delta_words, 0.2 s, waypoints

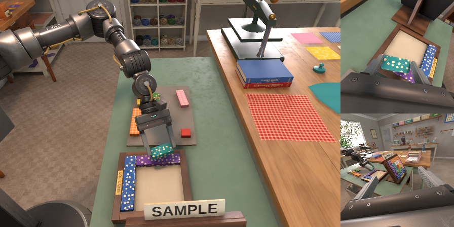R -303 388 -110, 86 7 51, 51 -12 -85, 110. L -30 582 450, 27 71 -65, -93 0 -38, 74. Base. Camera 681, 0 69 73, 100 0 0

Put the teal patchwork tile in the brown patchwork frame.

R right 0 L left 4 down 4 near 21 cw 9 close 10 B500500500
